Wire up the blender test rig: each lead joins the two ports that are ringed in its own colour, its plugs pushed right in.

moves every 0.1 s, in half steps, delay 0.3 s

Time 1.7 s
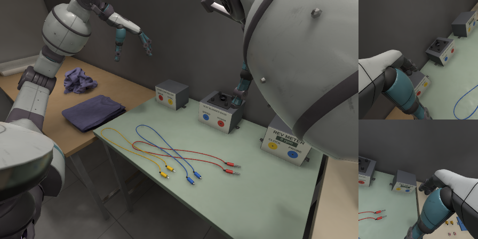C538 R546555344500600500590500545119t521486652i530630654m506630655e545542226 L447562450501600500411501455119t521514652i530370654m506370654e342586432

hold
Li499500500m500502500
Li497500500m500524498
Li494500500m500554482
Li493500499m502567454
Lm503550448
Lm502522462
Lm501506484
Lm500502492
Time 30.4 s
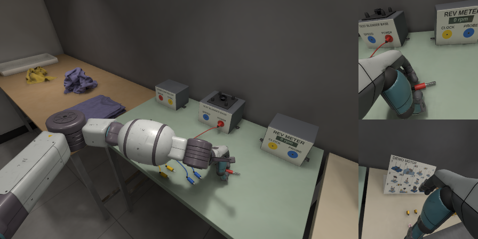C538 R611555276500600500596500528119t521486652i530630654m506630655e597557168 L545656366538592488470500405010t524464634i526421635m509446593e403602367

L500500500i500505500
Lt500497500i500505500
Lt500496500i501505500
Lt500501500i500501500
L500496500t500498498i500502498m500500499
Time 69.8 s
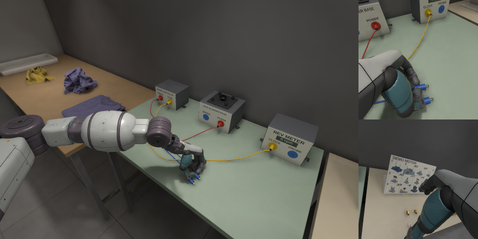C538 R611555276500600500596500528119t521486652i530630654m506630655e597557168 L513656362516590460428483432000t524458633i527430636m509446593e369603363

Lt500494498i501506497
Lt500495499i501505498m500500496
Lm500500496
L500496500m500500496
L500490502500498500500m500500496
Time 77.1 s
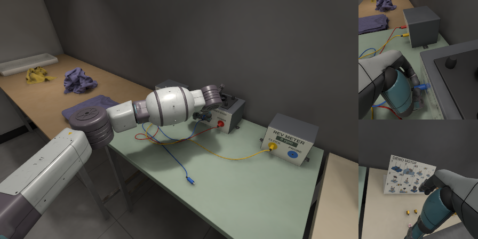C538 R611555276500600500596500528119t521486652i530630654m506630655e597557168 L528645441537590524578483440000t523457633i527430637m509444579e426596365

L515496512
hold
hold
hold
L504498504t505485492i504517489
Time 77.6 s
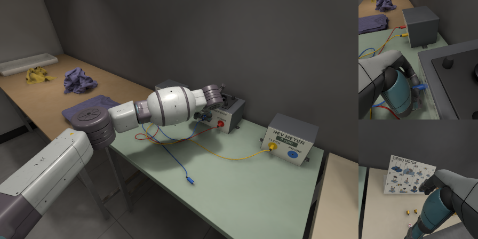C538 R611554276500600500596500528119t521486652i530630654m506630655e597557169 L529645442537590524579483441000t520456633i527430637m509444579e427596365

L496498502t501495498i501505497
L496498502t500501500i500499500
hold
Lt500501500i500499500
L500498500t500501500i500499500
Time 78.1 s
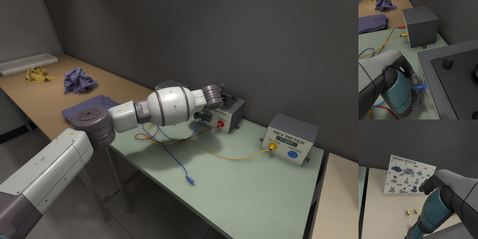C538 R612555276500600500596500528119t521486652i530630654m506630655e597557168 L529645442538589524578483440000t520457633i527430637m509444579e426596365

L498496500t500504500i499496500
L494490497500502500500t502508500i499491499m500501505
L487484488500504500500t503509501i499490499m500500507
L480478478500508500500t503505500i499494498m500500507
L472476467500516500500t502500500i500498499m500500507e441486509
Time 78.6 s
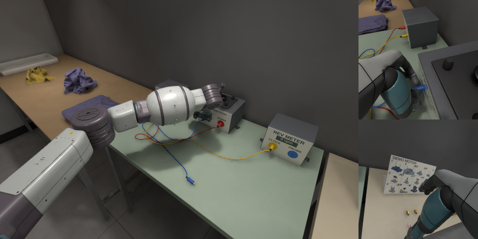C538 R611555276500600500596500528119t521486652i530630654m506630655e597557168 L528644442538590524578483440006t520461633i526425637m509444580e425596365

L467478458500524502500m500501506e426486510
L467482452502532502500m500501506e420490509
L469488450502536504500t501499500e419496505
L471488450502536502500e417494501
L474486449500536502500
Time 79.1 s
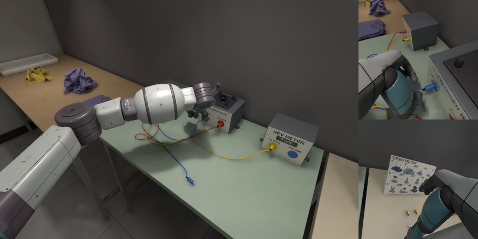C538 R611555276500600500596500528119t521486652i530630654m506630655e597557168 L522639433540590519568485428012t523465633i526419635m509445591e410594367

L474492447500536502500
L476494447502536502500
L476496447502536502500
L478494447502536502500
L480496447502536500500e437496491
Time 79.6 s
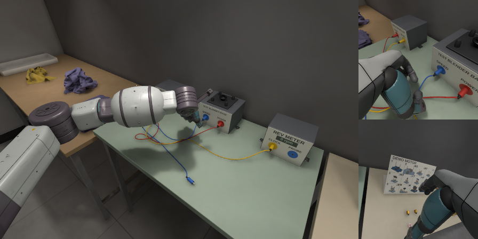C538 R611555276500600500596500528119t521486652i530630654m506630655e597557168 L515636419542590508542488410012t524464633i526419635m509445593e391593367

L480496445502536500500e437496489
L480498443500536500500e439498487
L482500444500536500500
L482504446502536500500
L482506446502536500500
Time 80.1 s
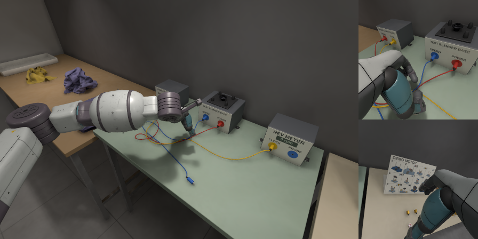C538 R611555276500600500596500528119t521486652i530630654m506630655e597556168 L510635405541591497512492401012t524464633i526419635m509445593e376593365

L484506446502536498500
L484510446502536498500
L484512446502536498500
L486512446502536498500e459500485
L486512446500536498500
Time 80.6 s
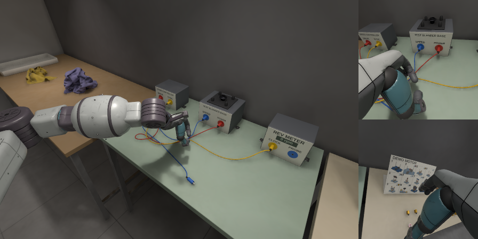C538 R611555276500600500596500528119t521486652i530630654m506630655e597556168 L505637390539591487480495402012t524464633i526419635m509445593e363595361

L486516446500536500500
L488518446502536498500
L490522448502534498500
L492526451500534498500
L494530451500534498500
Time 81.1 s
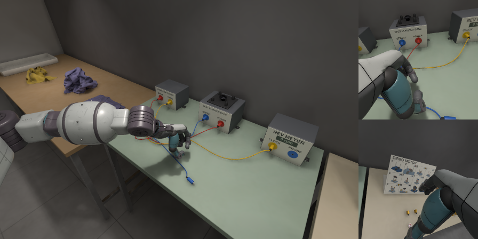C538 R611555276500600500596500528119t521486652i530630654m506630655e597557168 L502640376534592478451498413012t524464633i526419635m509445593e354596358

L497532457500530498500
L498532466500524498500
L501524478500516498500
L501516488500508500500
L501508494
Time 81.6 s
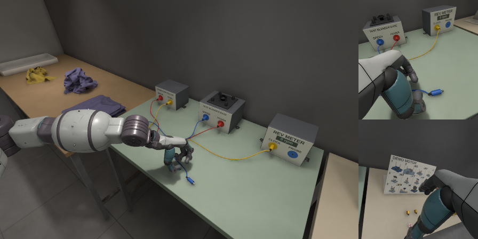C538 R611555276500600500596500528119t521486652i530630654m506630655e597557168 L500648364528592472429500429012t524464633i526419635m509445593e350598356

hold
L500500500
hold
L502500500
L507504493e506492505
L514508485500498500500e511494507
L521514476500496500500
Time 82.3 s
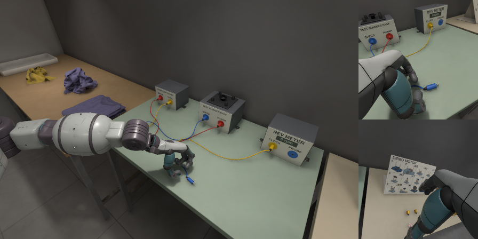C538 R611555276500600500596500528119t521486652i530630654m506630655e597557168 L500650362527592471427500432012t524464633i526419635m509445593e350599356

L527516473500496500500
L521524478500496500500
L512524487t500499500i500502500
L503520494t500496500i501505500
L500514498
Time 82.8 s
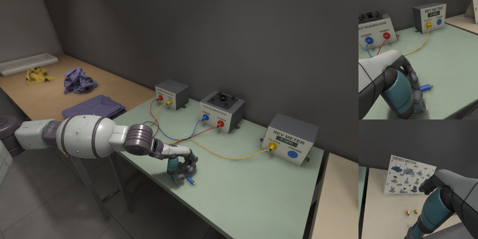C538 R611555276500600500596500528119t521486652i530630654m506630655e597557168 L505653357528592471428500430012t524464633i526419635m509445593e355600358

Li501505500
Lt500498500i500505500
Lt500498500i500505500
Lt500497500i500505500
Lt500496500i501505500
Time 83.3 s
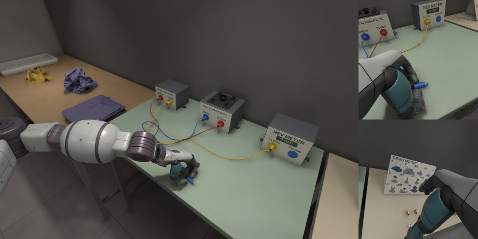C538 R611555276500600500596500528119t521486652i530630654m506630655e597557168 L506657356528592471429500430005t524461633i527425635m509445593e356601358

Lt500500499i500501500
L500496500t500498498i500502498m500500499
L502490500t501495497i501505496m500501496
L506474501500496500500t501493497i501506496
L512460499498490502500m500500496
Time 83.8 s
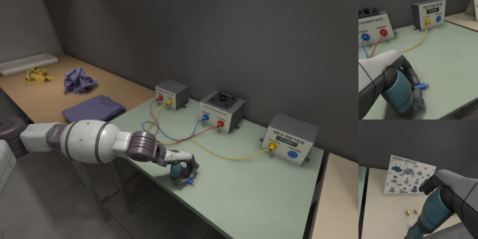C538 R611555276500600500596500528119t521486652i530630654m506630655e597557168 L506657356528592471429500430001t524459633i527429636m509445593e355601358

L526450499496480504500t501493498i501507498m500500496
L540446499495472506500m500500496e556478523
L554450500493468507500i501507497m500500496e577476527
L561458499493466507500t501492497m500500496e592478527
L566468500493466507500e598482525
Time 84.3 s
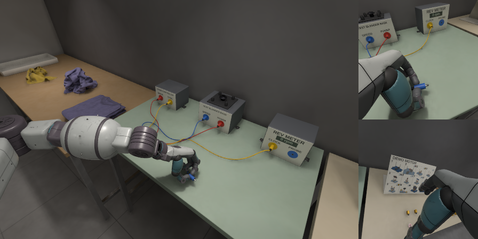C538 R611555276500600500596500528119t521486652i530630654m506630655e597557168 L509648356530591472436498423000t524458633i527430635m509446587e362598361

L568476500493466507500m500500496e602484522
L570480500491466505500e601486518
L572484500492464503500e601488514
L573490498491464505500i501507496m500498498e604492510
L575490499491464505500e608492504
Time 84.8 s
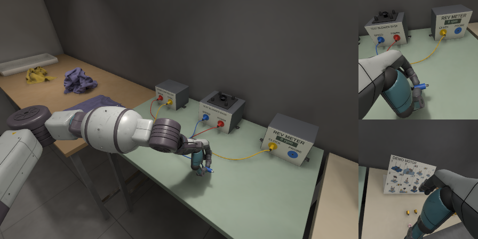C538 R611555276500600500596500528119t521486652i530630654m506630655e597557168 L525639356532591475462488408000t524457633i527431635m509446581e386594367

L577492499492464503500e609488498
L576498501492464501500e605492494
L576500501492464501500e604496490
L574502501490464501500e598500487
L574504502490464499500e595500483
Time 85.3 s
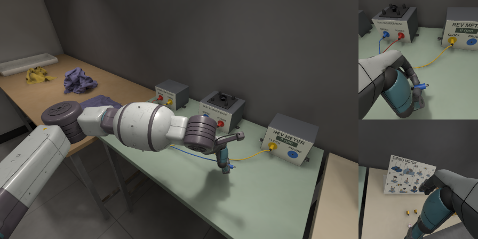C538 R611555276500600500596500528119t521486652i530630654m506630655e597557168 L544636356537590477493479403000t524457633i527431635m509444578e412592367

L572506502492464499500e589502480
L574506502492464497500e589504476
L574512502490464497500e592508472
L576514505490464497500
L574514506492464497500
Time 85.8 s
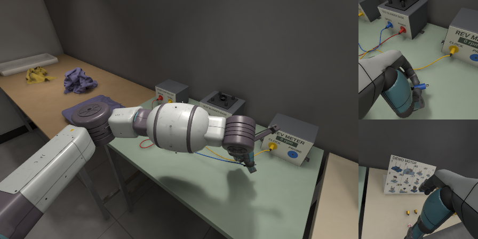C538 R611555276500600500596500528119t521486652i530630654m506630655e597557168 L563637357544588482523470408000t524457633i527431635m509444578e436592362

L572514506493464495500
L572516508493464493500
L571518510493464493500e581508457
L571518512493464493500e582506453
L569518516493464493500e576508450
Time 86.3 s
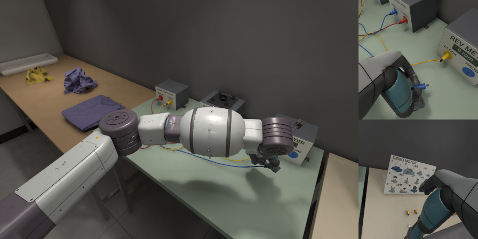C538 R611555276500600500596500528119t521486652i530630654m506630655e597557168 L583640359551585489550461423000t524457633i527431635m509444578e458596353

L564520519495466493500e574510448
L554518522497472494500e564508453
L544514521499478494500e547502461
L528508519498486496500e529498473
L517504512e520502482
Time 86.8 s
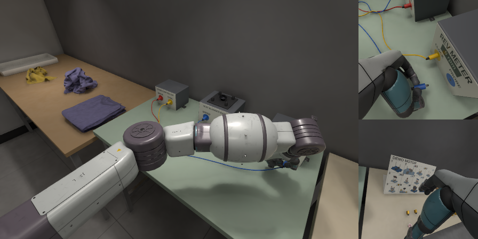C538 R611555276500600500596500528119t521486652i530630654m506630655e597557168 L601645363557582500568453444000t524457633i527431635m509444578e477598340

L507500507500498498500e505500494
L502500502e500502500
hold
hold
hold
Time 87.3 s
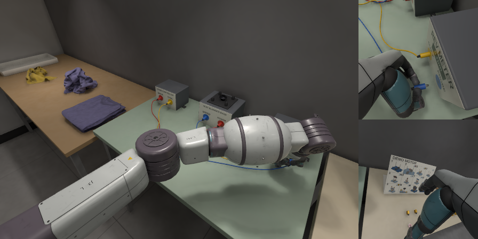C538 R611555276500600500596500528119t521486652i530630654m506630655e597557168 L606647366559581504572450451000t524457633i527431635m509444578e482597336

L504500504
L507500509502498498500
L510498515
L510498519502496498500
L510498517
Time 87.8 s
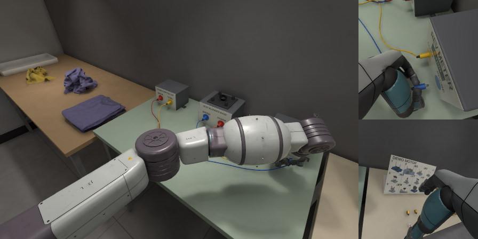C538 R611555276500600500596500528119t521486652i530630654m506630655e597557168 L607647367559580505571450451000t524457633i527431635m509444578e483598336

L511500513
L511500511
L509500511
L505500507
L506500505
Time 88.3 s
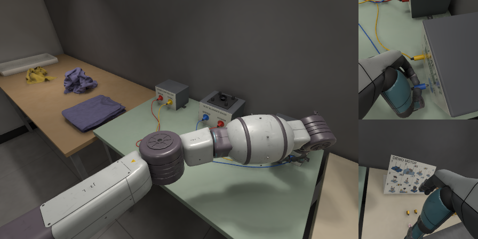C538 R611555276500600500596500528119t521486652i530630654m506630655e597557168 L609646372560580506572450452000t524457633i527431635m509444578e486597333

hold
L504500504
hold
hold
L504502504t503491496i502510495m500500501
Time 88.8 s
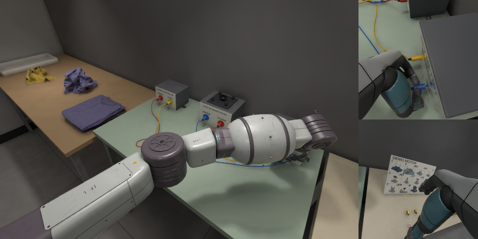C538 R611555276500600500596500528119t521486652i530630654m506630655e597557168 L610646372560580507572450452000t523457633i527430635m509444578e487597331

Lt504484492i503516491m500501502
L505502507t505479489i505520487m500501501
Li504521487
L507500509t505478488i503521486
Lt505478489m500499499
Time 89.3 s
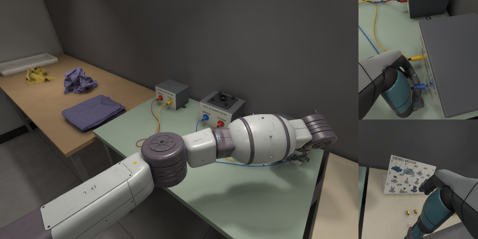C538 R611555276500600500596500528119t521486652i530630654m506630655e597557168 L610646373560580507572450452000t524457633i529430635m509445580e488597331

L507500511
L509500513
L510500515
L512500516
L513500514
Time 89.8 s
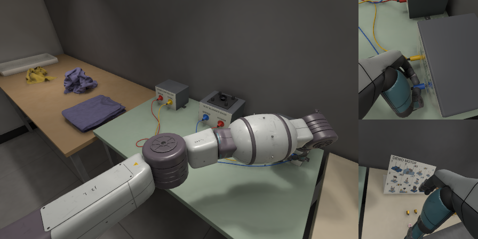C538 R611554276500600500596500528119t521486652i530630654m506630655e597557168 L611646373560580506572450452000t522456633i527430636m509444579e489597330

L510498515
L512500517
L512500517
L512500517
hold
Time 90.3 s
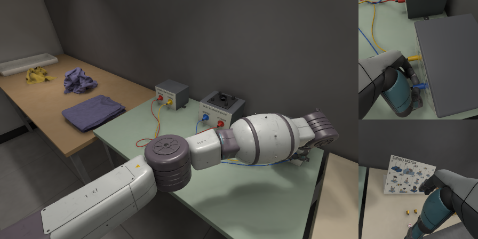C538 R611554276500600500596500528119t521486652i530630654m506630655e597557168 L612646374560580507572450452000t521455632i527429636m509444579e491596328

hold
hold
L503500508t504490495i503512493
L498500504t501500500i500501500
L498500504t500501500i500499500
hold
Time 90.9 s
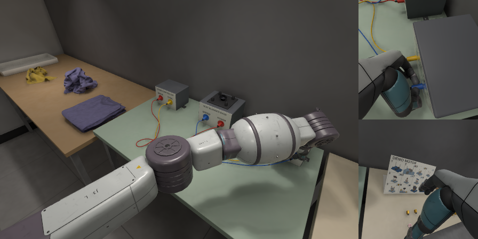C538 R611554276500600500596500528119t521486652i530630654m506630655e597557168 L612646374560580507572450452000t520455632i527429636m509444579e491596328

Lt500501500i499499500
L498500500i499498500
L496498502t500505500i499494500m500500501
L494492501t502510502i499490499m500501506
L484482496t504510501i499492499m500500507
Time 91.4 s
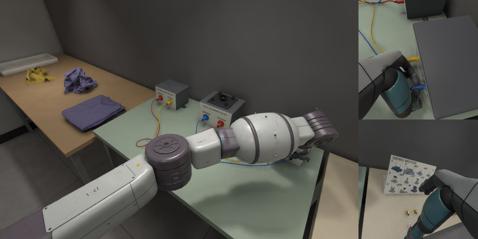C538 R611555276500600500596500528119t521486652i530630654m506630655e597557168 L612645375560580507572450452001t520457632i527428636m509444579e490596328

L471472491t503500500i500498499m500500507e461486538
L462460480t502499499i500499499m500500507
L457452467t501502500i500497500m500501506
L462446459t501508501i499493500m500501505
L467446456t501511501i499491500
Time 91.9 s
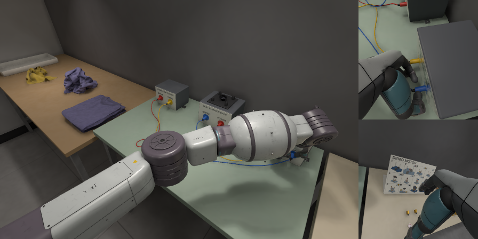C538 R611555276500600500596500528119t521486652i530630654m506630655e597557168 L608641373560580507572450452012t523465633i526420635m509444586e484594335

L475446455t500511502i499490501e476474517
L479446455t500506500i499493501e483470512
L480446460t500503500
L482450460
L486456466
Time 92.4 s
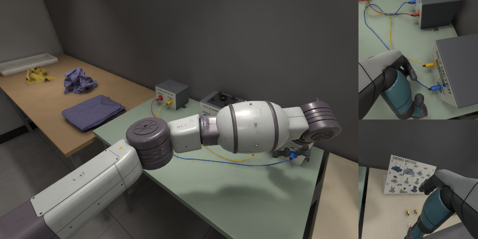C538 R611555276500600500596500528119t521486652i530630654m506630655e597557168 L600628363560580507572450451028t524476635i525409636m509445592e476588342

L487464472
L488476481
L493486487
hold
L500498500
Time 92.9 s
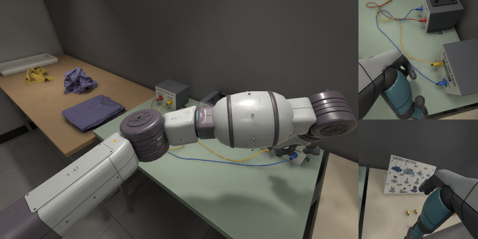C538 R611555276500600500596500528119t521486652i530630654m506630655e597557168 L595617354560580507572450452030t524477634i524407636m509445592e474584343

hold
hold
hold
hold
hold
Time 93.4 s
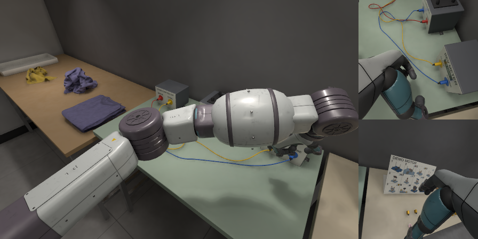C538 R611555276500600500596500528119t521486652i530630654m506630655e597557168 L595616354560580506572450452030t524477634i524407636m509445592e473584343

hold
hold
hold
hold
hold
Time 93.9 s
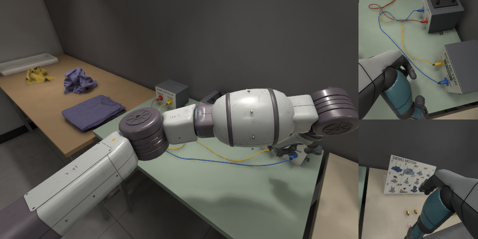C538 R611555276500600500596500528119t521486652i530630654m506630655e597557168 L595616354560580506572450452030t524477634i524407636m509445592e473584343

hold
hold
hold
hold
hold
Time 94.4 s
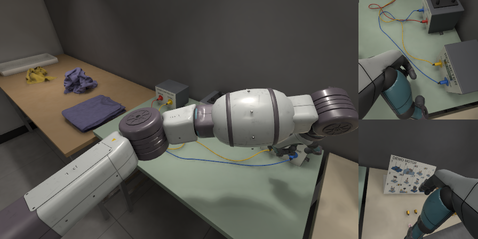C538 R611555276500600500596500528119t521486652i530630654m506630655e597557168 L595616354560580506572450452030t524477634i524407636m509445592e473584343

done
